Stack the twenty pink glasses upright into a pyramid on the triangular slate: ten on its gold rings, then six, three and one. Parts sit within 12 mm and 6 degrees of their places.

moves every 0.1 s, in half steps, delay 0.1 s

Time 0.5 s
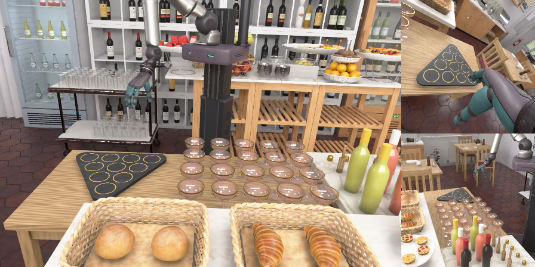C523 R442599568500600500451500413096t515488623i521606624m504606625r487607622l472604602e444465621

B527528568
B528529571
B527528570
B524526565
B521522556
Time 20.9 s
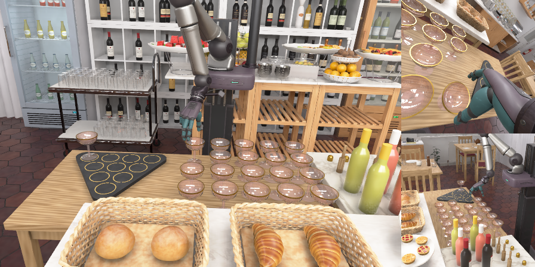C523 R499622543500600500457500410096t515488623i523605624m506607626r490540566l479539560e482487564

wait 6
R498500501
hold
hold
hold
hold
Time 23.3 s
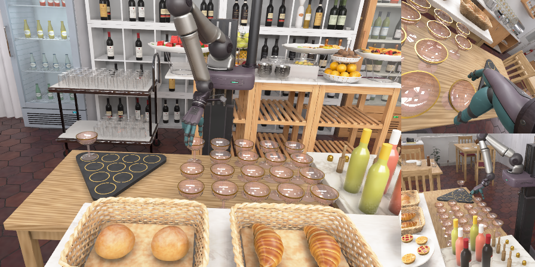C523 R500630543500600500457500410096t515488623i523605624m506607626r490540566l479539560e480497558

R501518502
R501510502
hold
hold
hold
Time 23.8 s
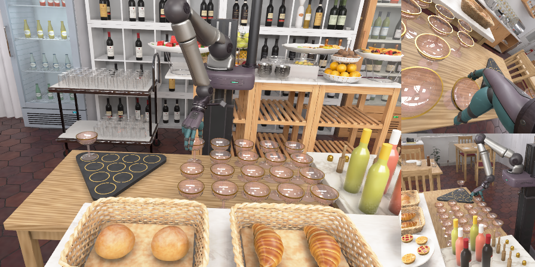C523 R500633543500600500457500410096t515488623i523605624m506607626r490540566l479539560e479500557

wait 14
Rt500510501i500491501m500495499
hold
Rt500508501i500493501m500495500
Rt500506500i500494500m500494500
Rt500502500m500494500
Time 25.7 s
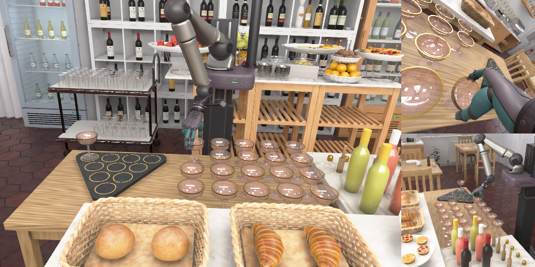C523 R500633543500600500457500410085t515498624i523595625m506600625r490540566l479539560e479500557

Ri500501500m500494500
Rm500494500
Rm500494500
Rm500495500
Rt500509501i500496500m500498500l500500499
Rt500518501i500492501m500495500r500500497l500500497
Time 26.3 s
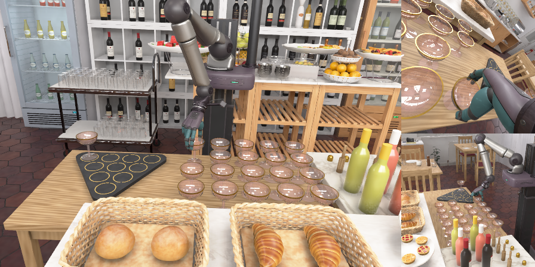C523 R500633543500600500457500410082t515497624i523596625m506592625r490540566l479539560e479500557

Rt500525500i500489501m500491499
R496496501m500489499r500500497l501500497
R490484501t501522500i499489501m500487499r500500497l501501498
R479470501r500500497l501501498
R456458501500502500500r500500497l500500498
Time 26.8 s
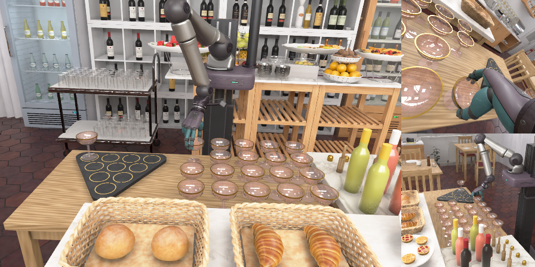C523 R499632543500600500457500410076t515502624i524594625m506593625r490540562l479540556e479498558

R432454500500504500500
R408454498500506500500r500501497l500500498
R396460498500506500500
R395468496500508500500e472456577
R398476497500508500500r499501498l500501498e471470569
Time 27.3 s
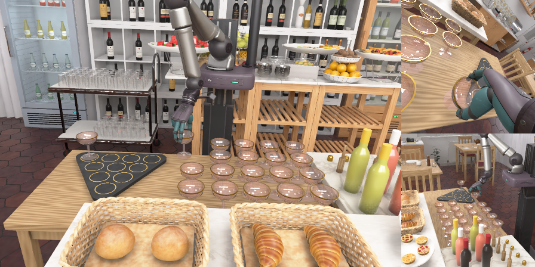C523 R486624543500600500455500411076t515502624i524594625m506592625r491541558l479540553e477487569

R393480497498508501500
R383482498498510501500
R370484498498510501500r500502499l500501500
R361484497500512500500
R355488497500512500500
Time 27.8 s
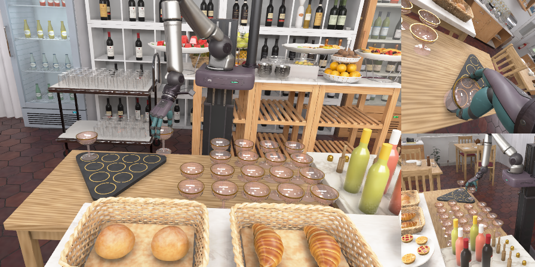C523 R463620542500600500449500414076t515502624i524594625m506592625r490542556l478541551e470483583

R354488495500512500500
R354492495500512500500
R354494495499512503500
R358498498499512503500
R366502498499510503500
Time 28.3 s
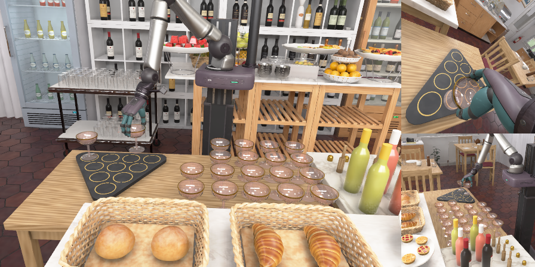C523 R434619541501600500443500418076t515502624i524594625m506592625r490543556l478542551e462486595

R381508499500508500500
R402514498
R430520499
R456522501t502521500
R478514499499502503500
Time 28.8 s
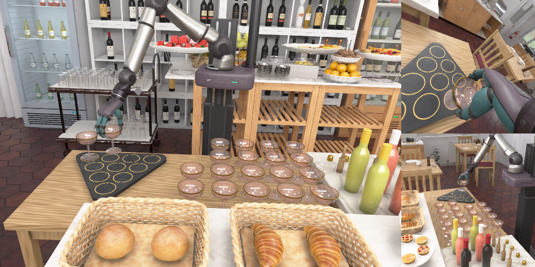C523 R409622540501600500439500421076t515502624i524594625m506592625r490543556l478542551e452497603

R494506500
hold
hold
hold
hold
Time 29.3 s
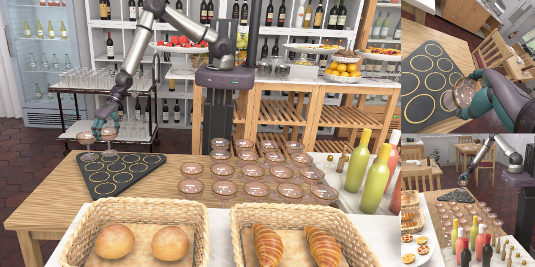C523 R407624540500600500438500422076t516502624i524594625m506592625r490543556l478542551e451498603

hold
hold
R505496502
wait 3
R503498501
R503506501
R503516503499500503500
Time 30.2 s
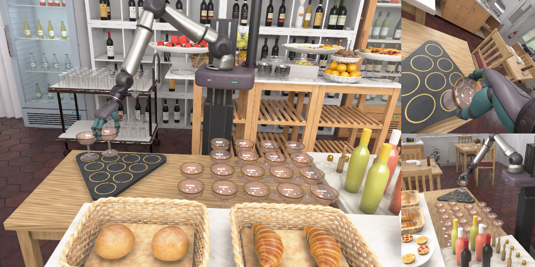C523 R408624540500600500438500422076t516502624i524594625m506592625r490543556l478542551e451498602

R503522503
R503524503
R503520501
R501514502
R501508502
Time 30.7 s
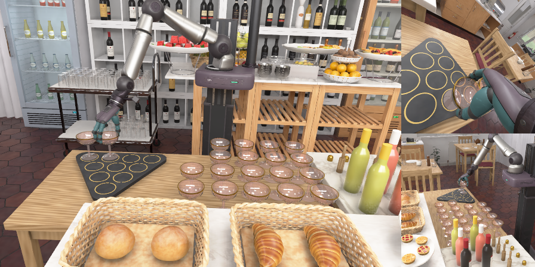C523 R408629540499600499438499422076t516502624i524594625m506592625r490543556l478542551e450502601

hold
hold
Rt500522500i498489501
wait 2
Rt500511501i500494501m500494500
Rt501500500i501500500m501500500
Rt500498500i500502500m500502500
Rt500497500i500504500m500504500
Rt500490500i500509500m500510500r500499502l500499501
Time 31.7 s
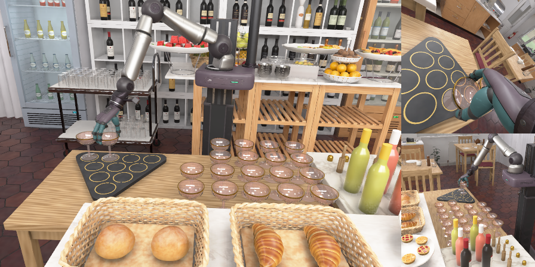C523 R408629540499600499438499422082t516498624i524597625m506595625r490543556l478542551e450502601

Rt500487498i500509499m500512500r500496503l501498505
Rt499491499r500499505l500499503
Rt499497500r500499503l501498503
Rt500501500r500501505l501498503
hold
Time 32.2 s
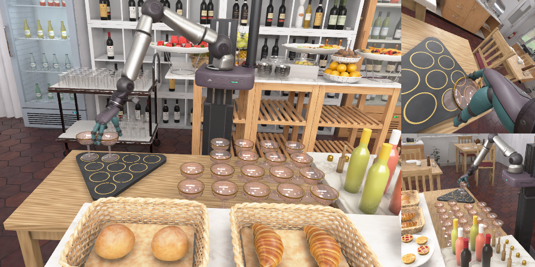C523 R408629540499600499438499422096t515486622i524604625m506606625r490541561l478539556e450502601

R503490501r500501503l500500502
R503472501r500500502
R508456499l500500501
R515444495l500500501
R535446484500498500500r500499501
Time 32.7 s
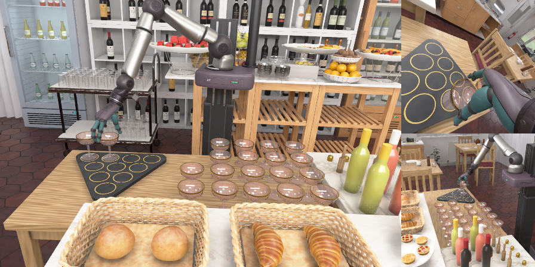C523 R408625540499600499438499422096t516488623i524604625m506606625r490541565l479539559e451500601

R557452468
R583462452
R604470439500498500500
R620476431500496500500
R625480427500496500500
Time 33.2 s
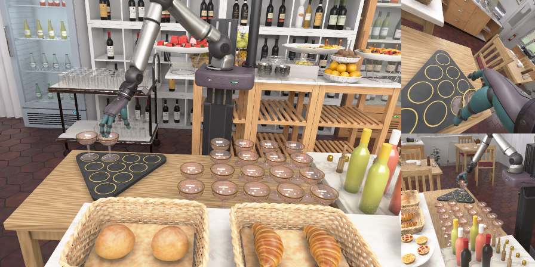C523 R422617531499600499439499421096t516488623i524604625m506606625r490540566l478539559e460489593

R627484426500494500500
R626488429
R619490433502496499500
R604492441502496499500
R592496447500496500500
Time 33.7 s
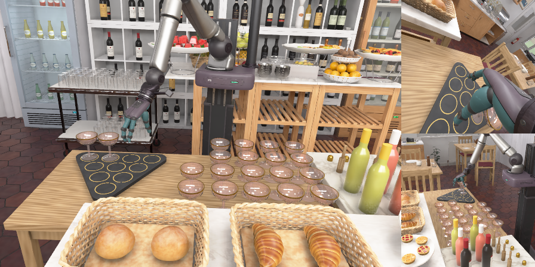C523 R449614515499600500442499419096t516488623i524604625m506606625r490540566l478539559e482482570

R585498452500496500500
R588502448500496500500
R601504442500496500500
R614508433500494500500
R623510428
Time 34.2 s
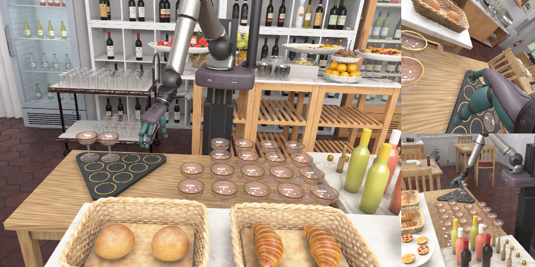C523 R465614505499600500444499417096t516488623i524604625m506606625r490540566l478539559e495482561

R627514426500496500500
R625516427500496500500
R616520432500496500500
R601524442499496498500
R578526456
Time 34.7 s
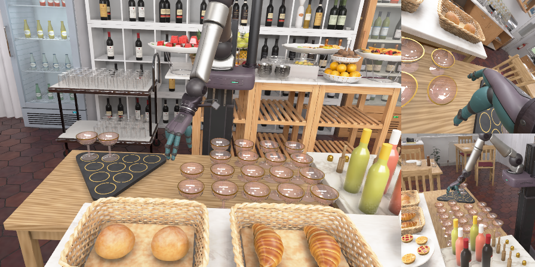C523 R490618490499600500446500416096t516488623i524604625m506606625r490540566l478539559e520486549

R553528471
R532524483
hold
hold
hold
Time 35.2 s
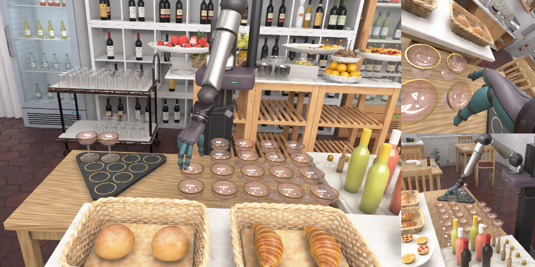C523 R499623484500600500447500415096t516488623i524604625m506606625r490540566l478539559e531492545

hold
hold
hold
R495500504
hold
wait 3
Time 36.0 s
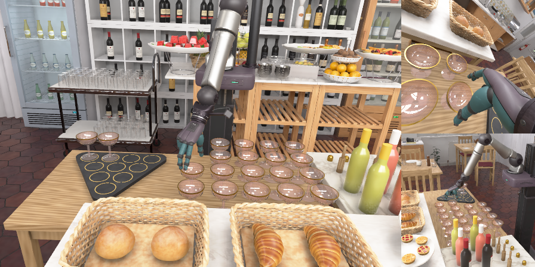C523 R499623484500600500447500415096t516488623i524604625m506606625r490540566l478539559e531493544

R496516501
R496532499
R496544499
R497546499
R498538501
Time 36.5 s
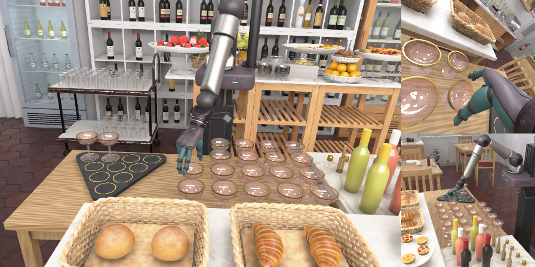C523 R498629484500600500447500415096t516488623i524604625m506606625r490540566l478539559e529497542

R499530503500500500500
R499518503
hold
hold
hold
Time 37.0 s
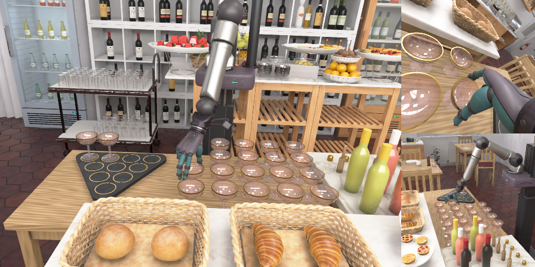C523 R498633484500600500447500415096t516488623i524604625m506606625r490540566l478539559e528500540

R499500503t499509502i500495501m500495500
Ri500495501
Rt500503501i500499500m500495500
Ri500502499m500495500
Rm500495500
Rm500495500
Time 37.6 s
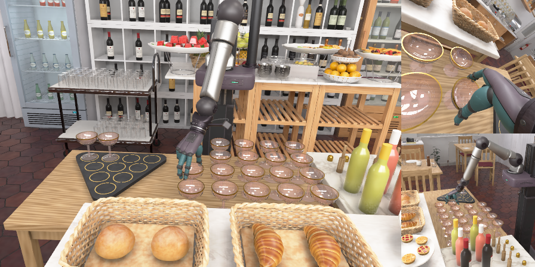C523 R498633484500600500447500415096t515489623i524601626m506600625r490540566l478539559e528501540

Rm500495500
Rm500495500
Rm500495500
Rm500495500
Rm500495500
